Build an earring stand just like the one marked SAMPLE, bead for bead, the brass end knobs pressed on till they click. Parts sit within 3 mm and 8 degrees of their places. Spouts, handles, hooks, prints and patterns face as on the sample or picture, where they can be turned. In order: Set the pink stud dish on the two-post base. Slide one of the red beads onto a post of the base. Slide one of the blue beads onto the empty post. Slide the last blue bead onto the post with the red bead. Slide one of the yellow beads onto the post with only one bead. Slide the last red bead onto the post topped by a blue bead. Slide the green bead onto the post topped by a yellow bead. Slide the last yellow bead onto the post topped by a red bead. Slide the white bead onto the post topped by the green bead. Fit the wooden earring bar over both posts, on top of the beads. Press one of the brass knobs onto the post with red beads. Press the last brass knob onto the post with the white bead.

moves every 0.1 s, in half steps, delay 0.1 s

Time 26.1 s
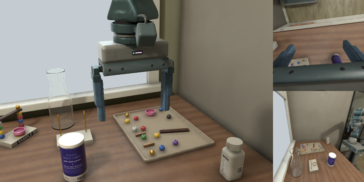C522 R501553354499600500405499468110e570485300

hold
B504500500
B515500501
B531500502
B546500504
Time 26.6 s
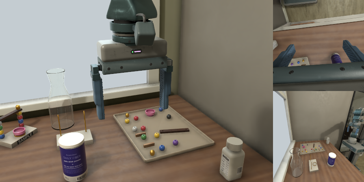C522 R500552357499600500405499468110e570485302

B556500505
B561500505
B562500505
B558500505
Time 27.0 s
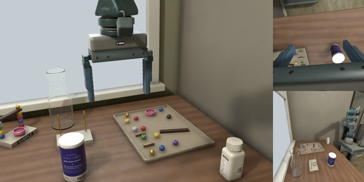C522 R492553378499600500405499467110e563485321

B550500505
B537500503
B521500502
hold
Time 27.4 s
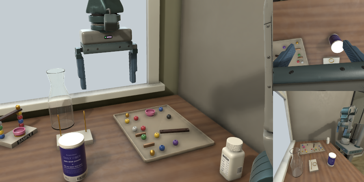C522 R485553395499600500406499466110e556485341

hold
hold
hold
hold
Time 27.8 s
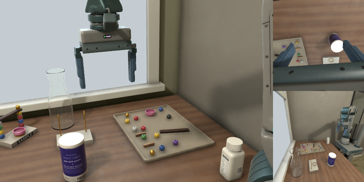C522 R485553395499600500406499466110e555485343

hold
R505504511498506499460 B500500500
R508508524498514499460
R511514541496524499460
R513518549494532498482
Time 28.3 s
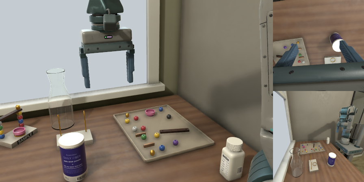C522 R486553397500600499405500470079e555486343

R515524558492536497500
R517524562493538500500
R519522563493538500500
R519522563493538500500
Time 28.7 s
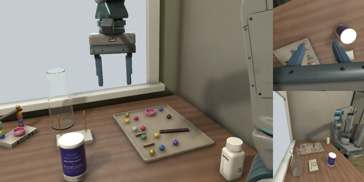C522 R488557407500600495400500490061e549487349

R516524563493538500500
R517524562492538502500
R517522562493538503500
R517522562493538503500
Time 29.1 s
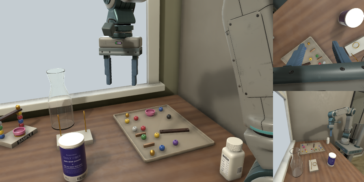C522 R492562421497599489402500521061e543490357

R514524562493538503500
R514524562493538503500
R516524563495538504500
R516522563495538504500
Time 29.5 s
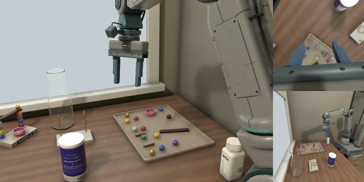C522 R495567434492599485411500546061e539494366

R515522565495538504500
R513524564494538506500
R515524565496538507500
R515522565496538507500
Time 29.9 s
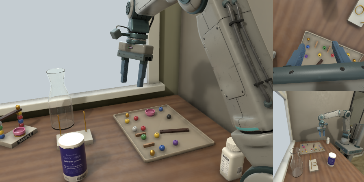C522 R498572447485598484427500568061e536499375

R515522565496538507500
R515524565496538507500
R516524566498538506500
R515522565498538506500
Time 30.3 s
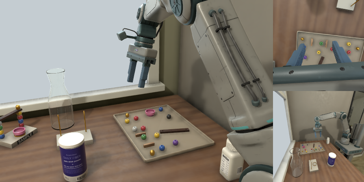C522 R501576460476596485448500585061e535504385

R512522565497538508500
R514522567497538508500
R515524568500538507500
R515522568500538507500
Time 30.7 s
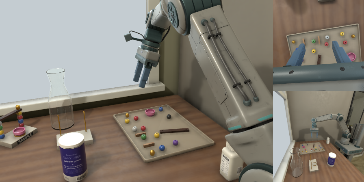C522 R503581474468594491473500596061e535511394

R515522568500538507500
R515524568500538507500
R515524568502538508500
R515522568502538508500
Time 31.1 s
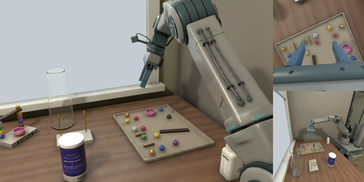C522 R506586488462593499499500600061e536518402

R517522569502538508500
R517522569502538508500
R517522569504538508500
R517522569504538508500
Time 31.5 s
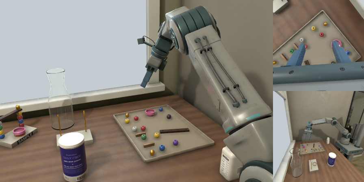C522 R509590502458590511526501597061e538525409

R517522569504540508500
R517522569506538506500
R519520565506536506500
R516518559506532506500
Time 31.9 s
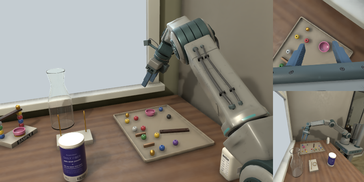C522 R513595516459588524551500586061e540533414

R513514545504526505500
R508510532503518502500
hold
R501502506
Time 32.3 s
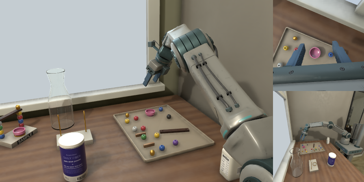C522 R515598526461586534566500575061e541539418

hold
R500500500500500500500
R499502497
R497514493500496500500e493502500
R496530488500488500500e493504500
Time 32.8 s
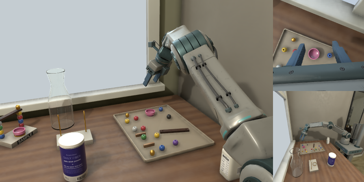C522 R516598526462586534567500574061e541540419

R496554481500482500500
R496566473500476500500
R495572471500476500500
R494566472498476499500
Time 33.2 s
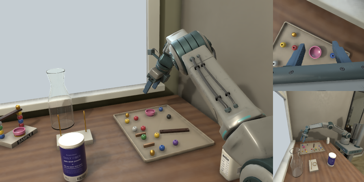C522 R515608523458586530558500582061e540541419

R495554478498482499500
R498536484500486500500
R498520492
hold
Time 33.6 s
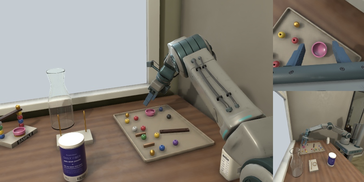C522 R514619518455586524546500589061e541543420

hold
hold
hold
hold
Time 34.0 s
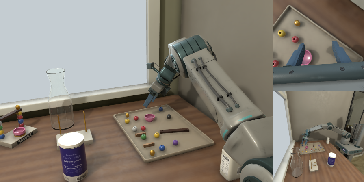C522 R514620518454586524545500589061e541543420

hold
R500502486
R499504468
R498506453
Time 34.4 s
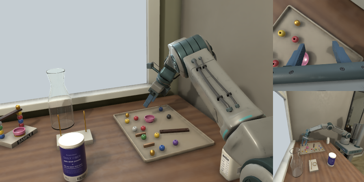C522 R514620517454586524546500589061e541542420

R498508448
R499508454
R499504466497500501500
R498502482
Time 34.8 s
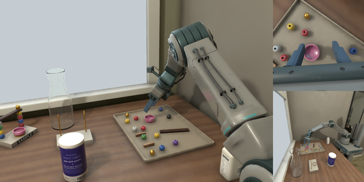C522 R513622508454586524546500589061e539533415

hold
hold
hold
R500510493
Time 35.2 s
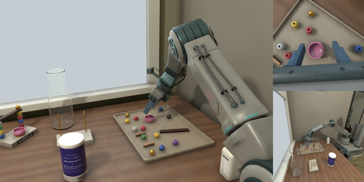C522 R513622505454586523546501589061e539532414

R497520486503500499500
R496532485
R498536492
R501536498
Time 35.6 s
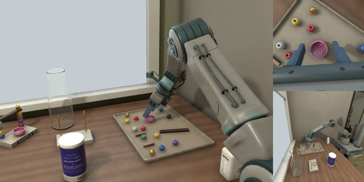C522 R513626503454586524545500589061e538531413

R500528500
R498516499
hold
hold
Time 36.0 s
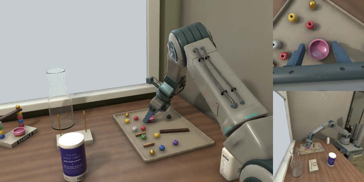C522 R512631503454586524546500589061e539534415

hold
R500498500500500500480
hold
hold
hold
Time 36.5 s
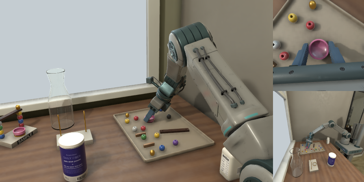C522 R513631503454586524546500589045e539534415

hold
R500500500500500500496
R500488500
R500468500
R494446494e489474481
R481432485
R461436472
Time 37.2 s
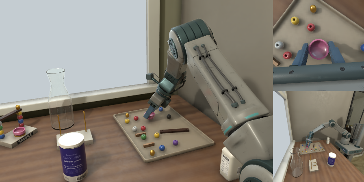C522 R512626503454586524546500589045e538531413

R439454455
R422476441
R412488434
R409492430498498499500
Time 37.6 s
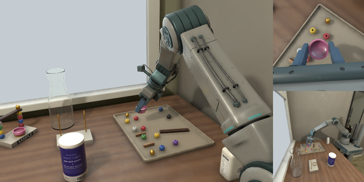C522 R503616496454586524546500589045e532522404

R408494429
R407494431
R407494431
R408494432
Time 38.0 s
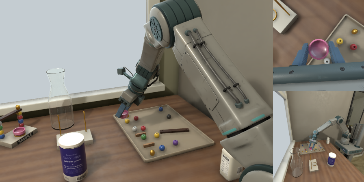C522 R485615482454586523545500589045e525517394

R408496432
R410496433
R412496434
R423508442e460502459
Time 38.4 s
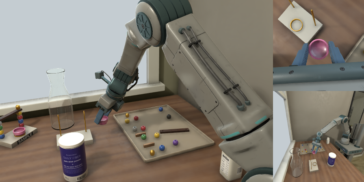C522 R464614466454586523545500589045e517514385

R442528457
R464544471
R484544487
R496534495
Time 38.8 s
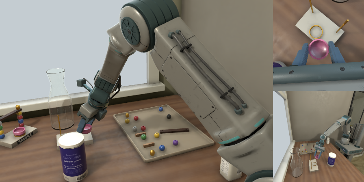C522 R451618456454586523545500589045e510516380

R500516500
hold
hold
R484502509
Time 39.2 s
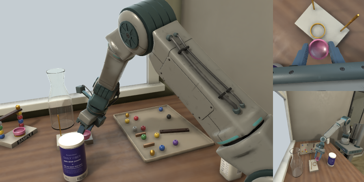C522 R450623456454586523545500589045e509518382

R463502519
R450504525503500499500
R447504525
R463510519
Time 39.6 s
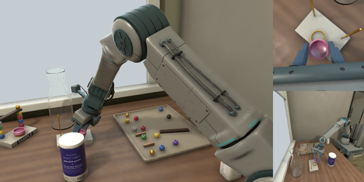C522 R444623459454586523545500589045e505522382

R478518512
R494520506
R499518502
R501512498
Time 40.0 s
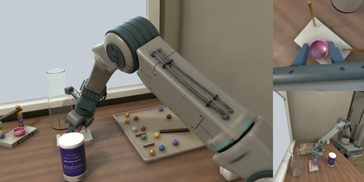C522 R439626462454586524545499589045e502528384

hold
hold
hold
R513502499
R531502497
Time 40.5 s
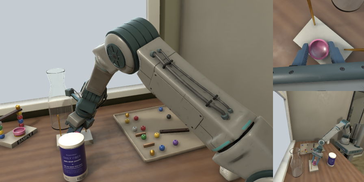C522 R439628461454586524545500589045e502528384

R555504493
R572504493
R580502491
R580502491
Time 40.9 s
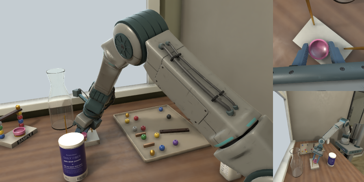C522 R448628460454585524545499589045e508523386

R573502491
R560504492
R539504495
hold
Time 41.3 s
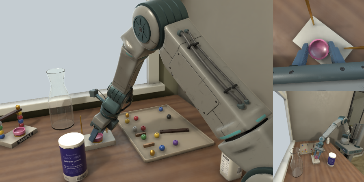C522 R462628459454585524545499589045e517517388

R506504499
hold
hold
R500500500498500499513
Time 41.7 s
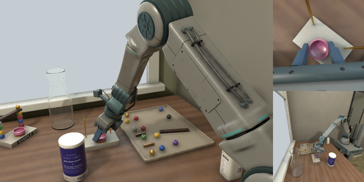C522 R465628459454585524545499589045e519516388

R500496500
R500476500
R500454500
R499424502
